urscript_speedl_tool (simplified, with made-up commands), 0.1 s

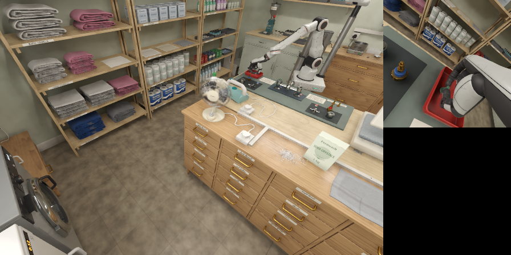R 654 768 1714, 0 100 0, -72 0 70, 0, tips 24 51 154, 26 80 157, 9 64 89, -15 60 80, -31 59 73. Base. Camera 1662, 2 66 75, 100 -2 0

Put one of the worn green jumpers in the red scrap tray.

speedl(in_tool([-0.001, 0.005, -0.044, 0.00, 0.00, 0.00]), a=5)
rq_move(243)
set_thumb([0.000, -0.050, 0.001])
set_index([-0.010, 0.061, -0.008])
set_middle([0.000, -0.011, 0.020])
set_ring([0.002, -0.007, 0.016])
set_little([-0.007, -0.006, 0.016])
set_base([0.000, 0.000, 0.00])
